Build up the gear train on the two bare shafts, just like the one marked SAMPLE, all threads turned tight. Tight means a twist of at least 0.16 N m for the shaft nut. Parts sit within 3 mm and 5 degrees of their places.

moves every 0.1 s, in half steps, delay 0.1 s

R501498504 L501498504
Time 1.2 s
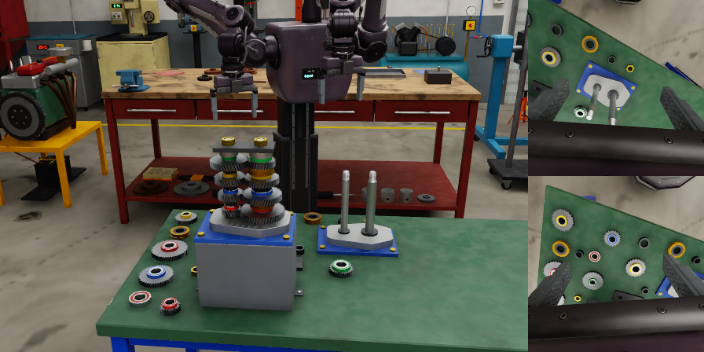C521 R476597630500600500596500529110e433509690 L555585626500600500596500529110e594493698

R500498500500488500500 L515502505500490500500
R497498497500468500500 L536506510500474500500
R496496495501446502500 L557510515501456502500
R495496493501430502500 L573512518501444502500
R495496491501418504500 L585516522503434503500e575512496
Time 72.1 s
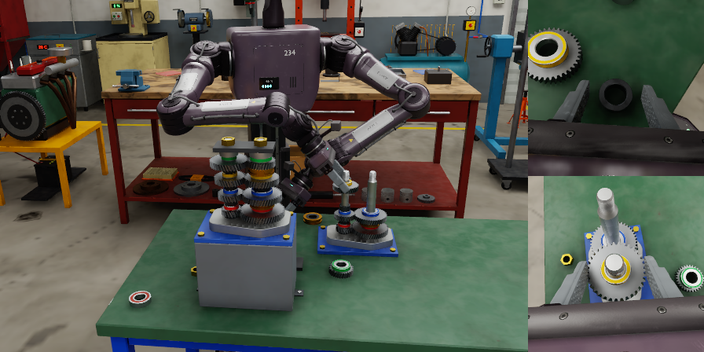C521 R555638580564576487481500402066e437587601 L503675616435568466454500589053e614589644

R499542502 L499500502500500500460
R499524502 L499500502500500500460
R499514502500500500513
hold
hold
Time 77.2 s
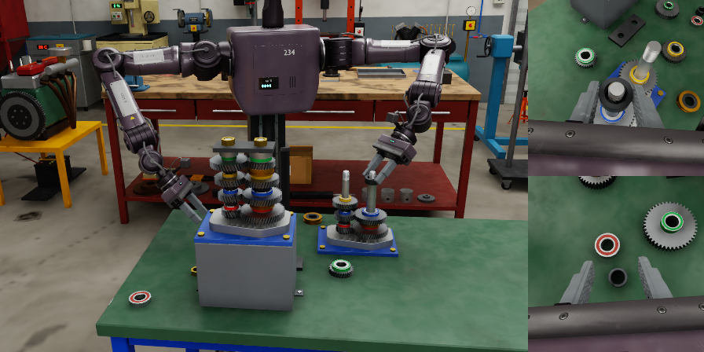C521 R451662594564576488482499402052e379559653 L570633577436568464451500587039e635557670

L499578502
L499554502
L499530502
R499498502 L499514502500500500513
L501504503
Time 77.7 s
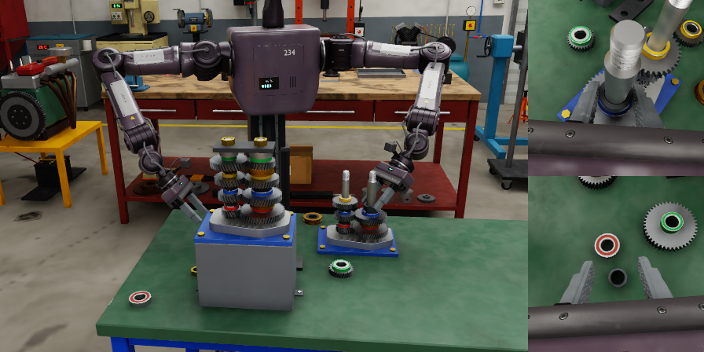C521 R451662594564576488482499402052e379559653 L570649577436568464451500587039e634562666

hold
L501502503501500498500
hold
L499500502
L502496505
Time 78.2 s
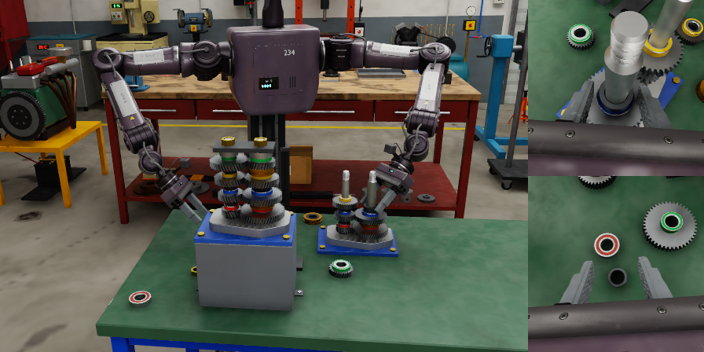C521 R451662594564576488482500402052e379559653 L570650577436568464451500587052e634562666

L519478519
L536460536
L535446563
L518442587
L478456594500498500500
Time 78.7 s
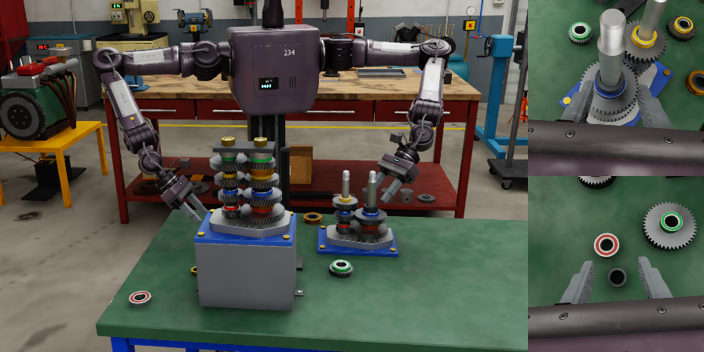C521 R451662594564576488482500402052e379559653 L576640587436568464451501587052e638559684

L436478586500498500540
L407500567502500501540
L393516545502500501540
L386528523500500500540
L385534508499500502540e492510402
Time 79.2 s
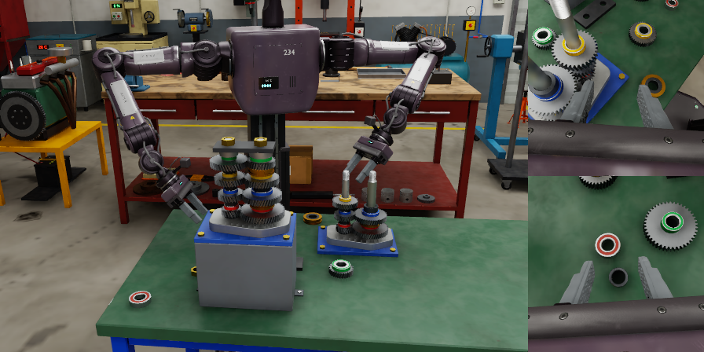C521 R451662594564576488482499402052e379559653 L555639605437568463450500587059e638561685

L387538496499500502531e480516381
L391542483e467526372
L392546475500498500500e452536371
L395546467
R501498503 L399548460
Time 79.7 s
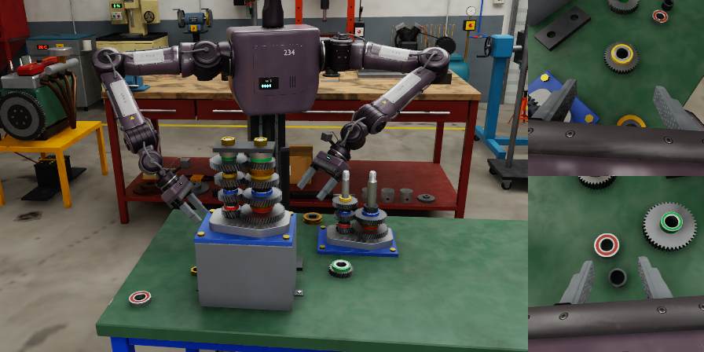C521 R451662594564576488482500402052e379559653 L524651601437568463450500586096e627569652

L403546455
L421540459
L442530467
L471516481
L493504495
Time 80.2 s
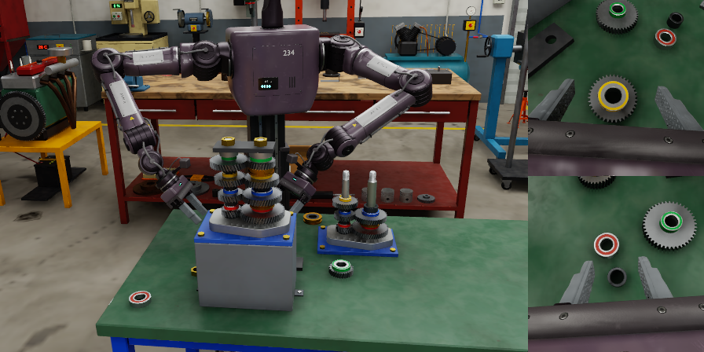C521 R451662594564575488482500402052e379559654 L502662591437568463450500586097e611579635

hold
hold
L502500501
hold
L500514500
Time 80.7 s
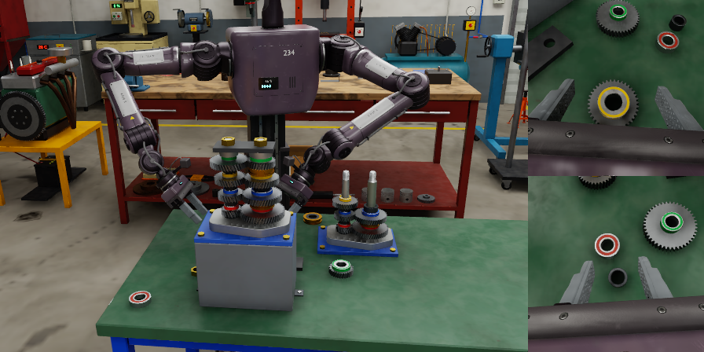C521 R451662594564576488482500402052e379559654 L502662591437568463449500586097e611579635

L502540501
L502554501e480526495
L502550501e480522495
L501538503500500500460
L501520503500500500460
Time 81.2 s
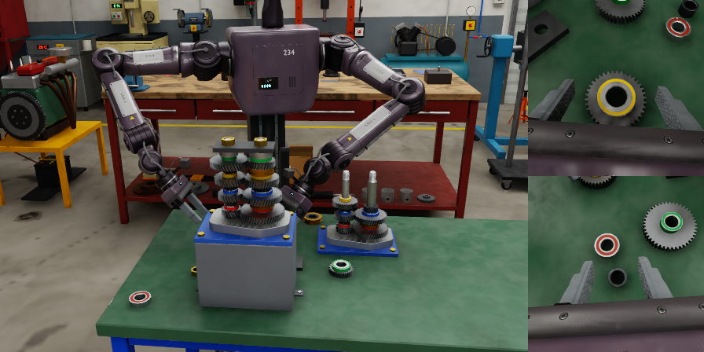C521 R451662594564576488482500402052e379559653 L502673590437568463450500586097e607585635

L503508503500500500460
hold
L501500503500500500460
L502498501498500499490
L502498501498500499490
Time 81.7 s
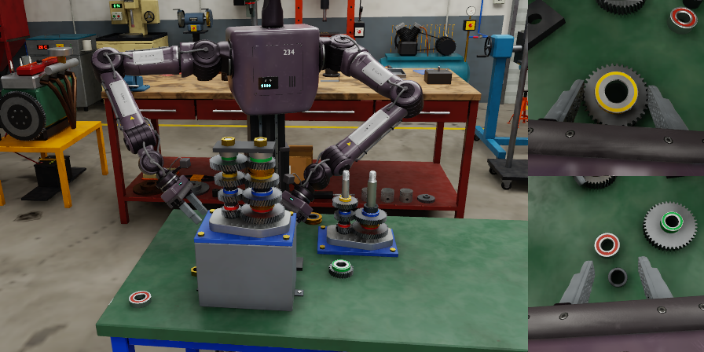C521 R451662594564575488482500402052e379559653 L502675590437568463450500586074e606585635

L502498501500500500490
L506484500
L513456498
L520422497
L531396496
L539386492
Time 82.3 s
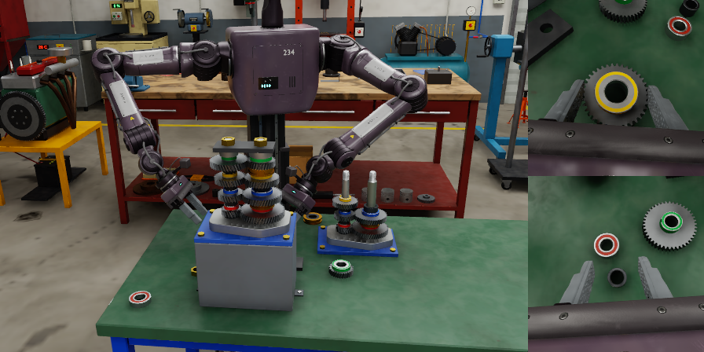C521 R451662594565575488482500402052e379558653 L505664590437569463450500586074e614577637

L543386492
L548390491e543432534
Re503504499 L553392489e541436540
L559398489e542446551
Re501502498 L567402490499498502500e539452558
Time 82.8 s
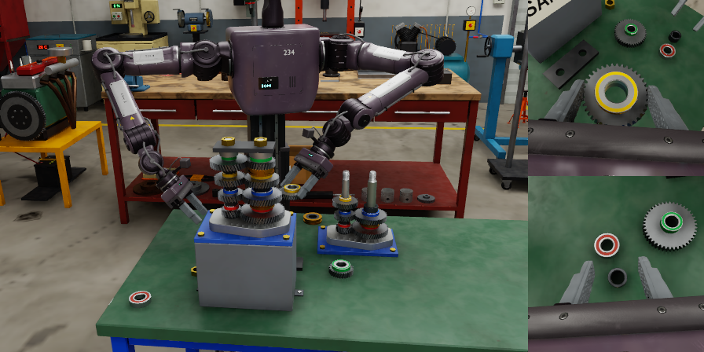C521 R451662594565575488482500402052e379559653 L519635587437569463450500586074e626560648

L579410487e538458566
L590422485e531472568
L599440484e529482569
L608458483e524490566
L613476480
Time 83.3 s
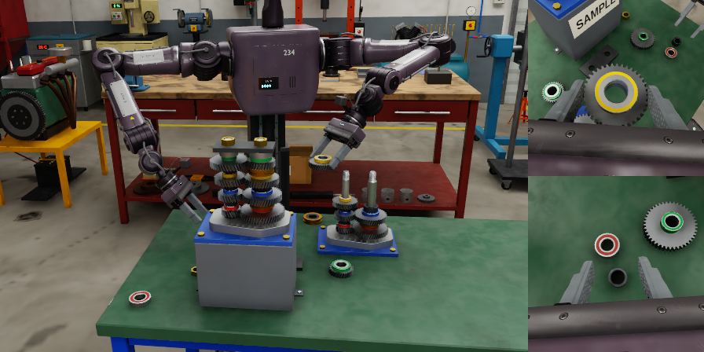C521 R451662594565575488482500402052e379559653 L542616583437568463449500586074e634552667

L615492479
L604506482
L584512485
L555510490
L522502497
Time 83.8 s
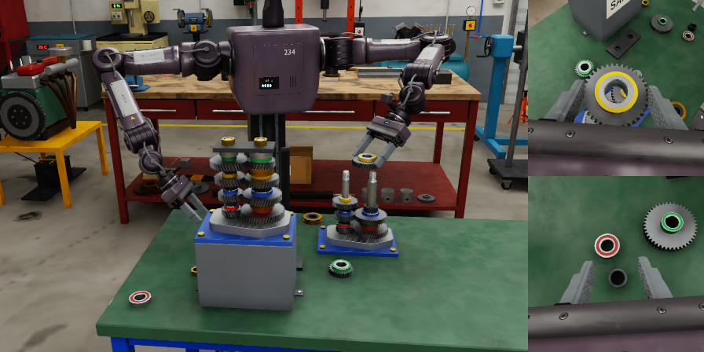C521 R451662594564576488482500402052e379558653 L569616577437568463449500586074e637554675

L503496503
hold
hold
hold
L499508502
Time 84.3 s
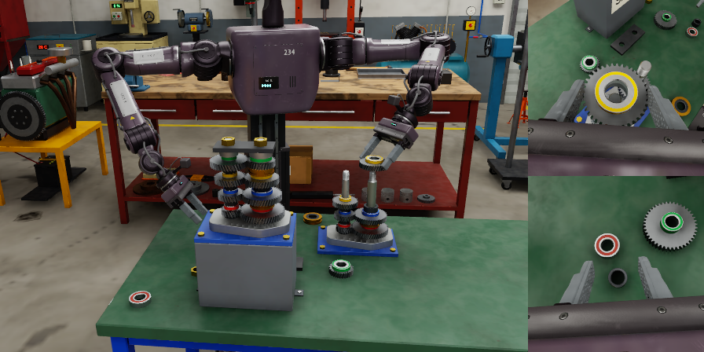C521 R451662594564576488482500402052e379558653 L570616577437568463449500586074e637554676

R499504502 L497520501
R499528502 L497528501
R499550504 L499530502
R499554504 L501542504
R499546504500500500460 L501554503
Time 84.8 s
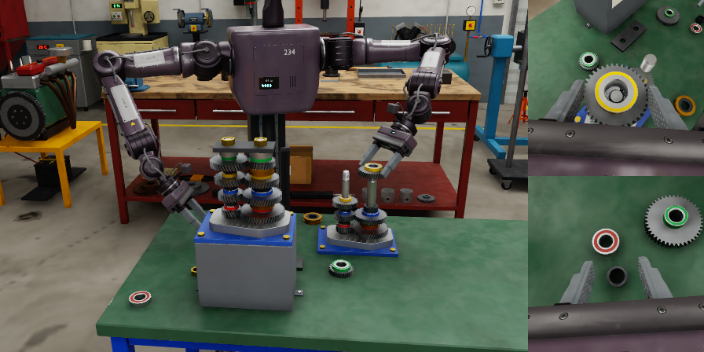C521 R451670594565575488482500402052e380564650 L570624577437568463449500586074e636556674

R499528502500500500460 L501568503e495512477
R499514502500500500460 L501576503498498499500e493514476
L502562501
R500500500500500500460 L502546501
R499498502500500500466 L502524501
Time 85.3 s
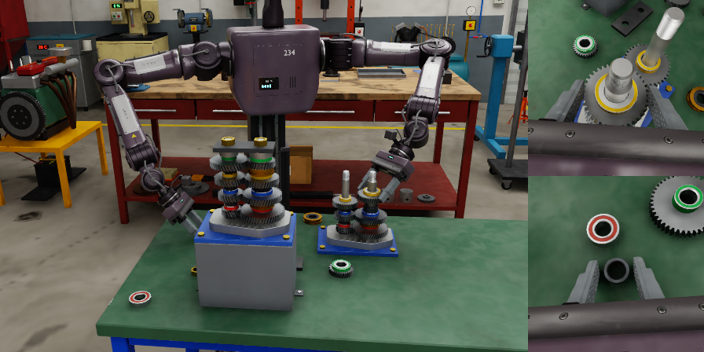C521 R451675594565575489483500402029e380567648 L570643577437568463449500586074e635560668

L502512501498500499513
L502504501
hold
R500498500
hold
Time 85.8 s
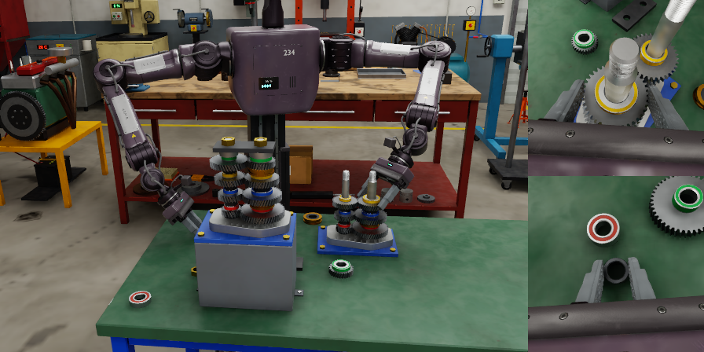C521 R451675594565575489483500402028e380567648 L570645577437568462449501586087e635561668

hold
R504494501 L502496507
R521472501 L511474517
R540448499 L523450531500500500493
R564430499 L523440561
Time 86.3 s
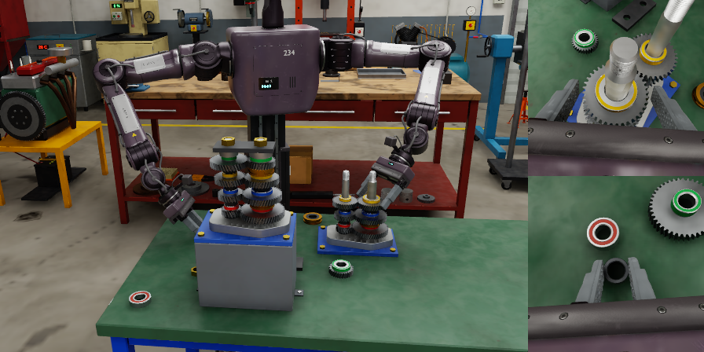C521 R454671593565575488482500402028e380565649 L572642579438568462449501586087e636559674

R584420498 L513446589
R593416495 L485472603
R596418492500498500500 L456504601
R597422490e518522455 L432532584
R596424487e523524447 L416548564
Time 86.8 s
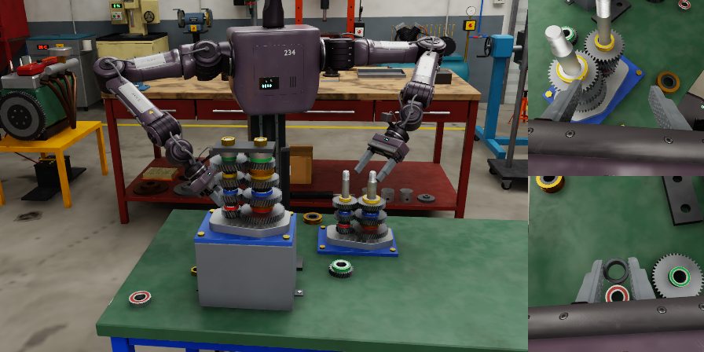C521 R478650592564576489483500401028e382567644 L568635603438568461448501586080e638560695

R594424486e530524439 L410560545
R594422491 L409568536
R596420491498498499500 L412572528
R599424490 L415572525
R604432488 L428564519
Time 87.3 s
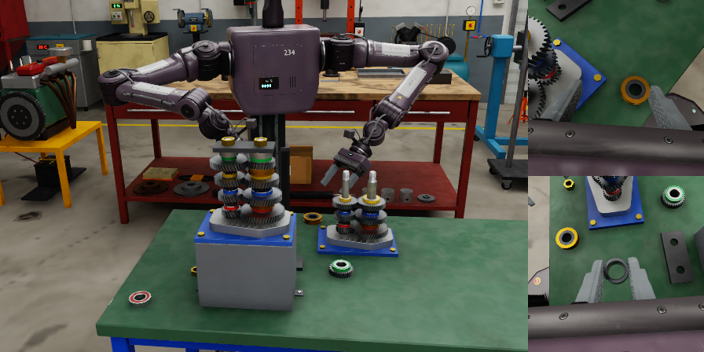C521 R504629588565576489484500401028e393573624 L543653613437568462449500586080e636566677

R606442487 L445550512500498500500
R611452486 L469526508
R617462486
R620476485
R619488482
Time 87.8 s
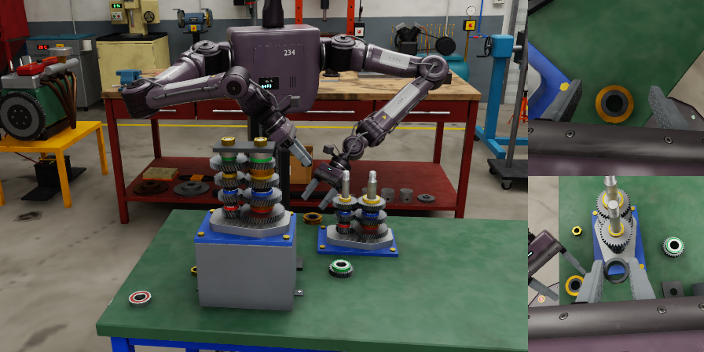C521 R535616584565576490484500401028e422575602 L533662615438568462448500585080e634572669

R599500484
R572506487 L498500499
R536506494
R506502500
hold
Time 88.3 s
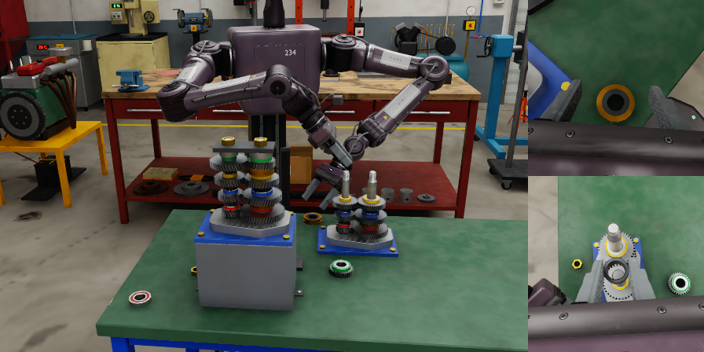C521 R556616580564576489484500401028e438575597 L534662615438568462448500585080e634572669

L497498503
hold
hold
hold
hold
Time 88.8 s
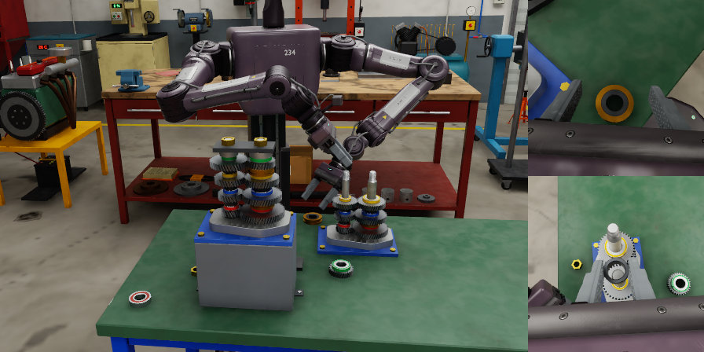C521 R556616580565576489484500401028e438575597 L534662615438568462448500585080e634572669

R495498502
hold
hold
hold
R497510501
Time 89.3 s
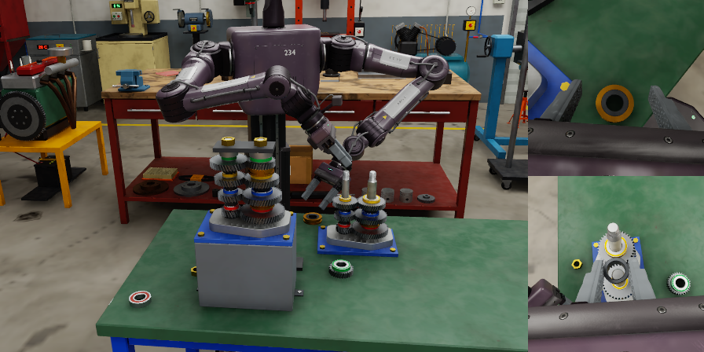C521 R555616580565576489484500401028e438575597 L534662615438568462448500585080e634572669

R496522501 L497504501
R496530501 L496526501
R496532501 L495550502
R497538501 L496554505
R497542501 L497544503500500500460
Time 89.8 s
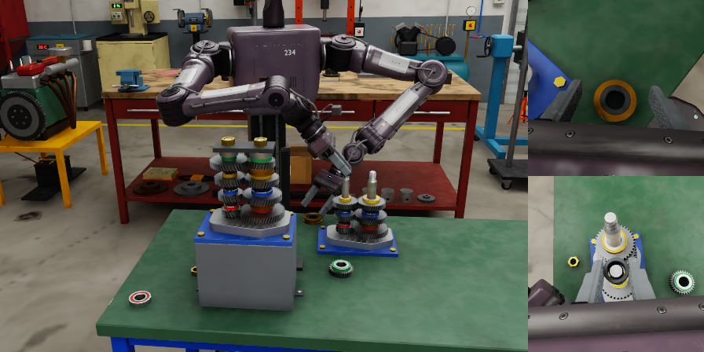C521 R555625580565576489484500401028e437580598 L533671615438568462448500585080e631577665

R497548501 L499528502500500500460
R497554501 L499514502500500500460
R497546501
R497532501
R497520501 L497498501500500500460
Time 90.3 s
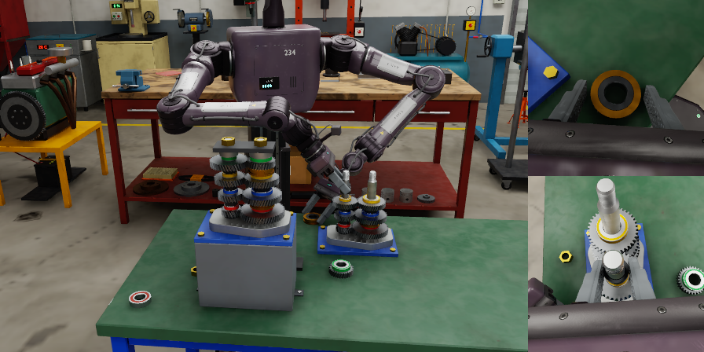C521 R555638580565576489484500401028e436585601 L533675616438568462448500586057e630579664

R497512501500500500513 L497498501500500500460
L497498501500500500490
L497498501500500500490
L497498501498500499490
R494496504 L500494500
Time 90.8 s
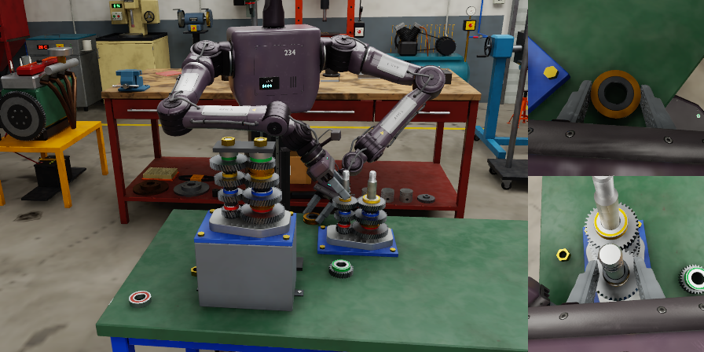C521 R555639580565576489484500401041e436586601 L533675615438568462448500586057e630579664

R475482506 L503474497
R451468508 L507448492500502500500
R423464509499500497500 L513426488
R402468508 L519412483500504500500
R392482506501500498500 L522406480
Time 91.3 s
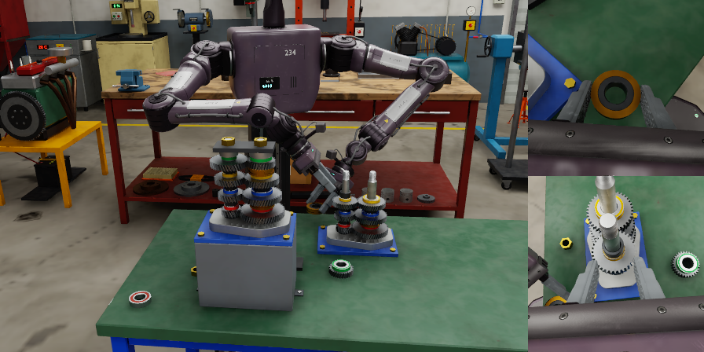C521 R539633581565575489484499401041e421582605 L537660612437568463450500586057e634570670

R392498500501500496540e404478551 L527406478499504502500
R394518494499500496540 L530408475
R398528489499500496540 L531410471500502500500
R401536486499498496540 L532414469
R401540480499498496540 L538416465500502500500
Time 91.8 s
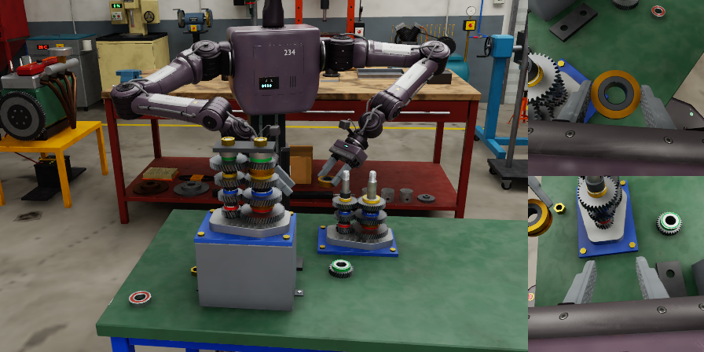C521 R513636579568573488484500401054e401578618 L544638606436568464451500587057e637562680

R402544478499500496540 L542420460
R404546477499500496529 L544424454
R406548478499500496500e484496522 L550432448e500478489
R408550478499500496500e482492526 L555444441500502500500
R408552478 L559464434
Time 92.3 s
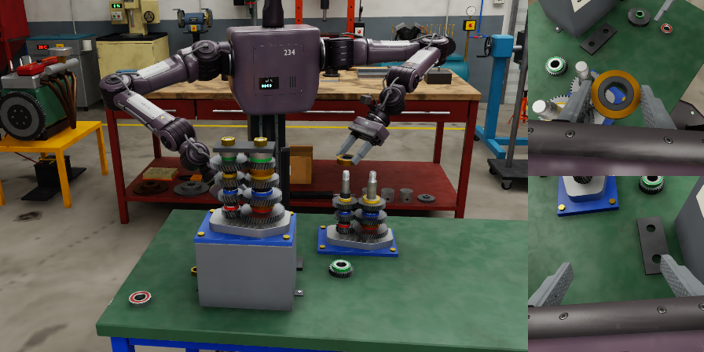C521 R484651572571569489485500401105e388574633 L558617591436568465453500588057e638555682

R410554479499502497500 L560482432
R426546482 L550498441
R443534486 L539506456
R470518494500500500500 L521506478
R491504501
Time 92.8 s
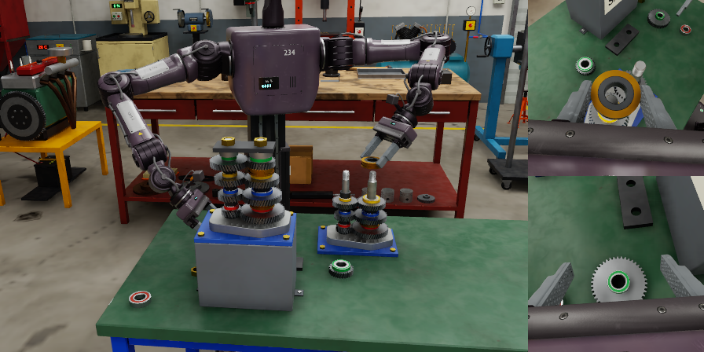C521 R467662567572568488484500401105e387574636 L570616577435568466453500588057e636554675

hold
hold
R500498500
hold
L501504503
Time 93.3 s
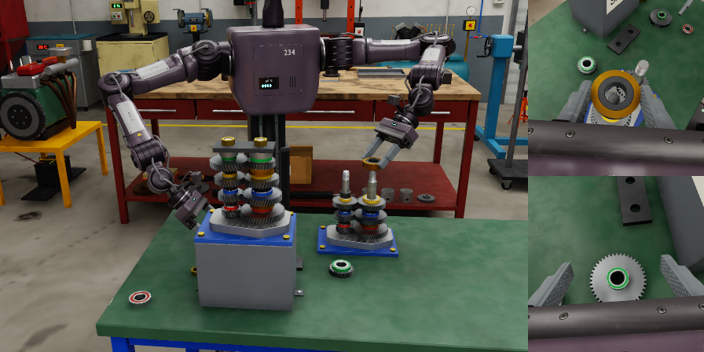C521 R467662567572568488484500401105e387574635 L570616577436568466453500588057e636554674

L501514503
R501514503 L501522503
R501540503 L501528503
R501556503 L501534503
R499552502 L499540502
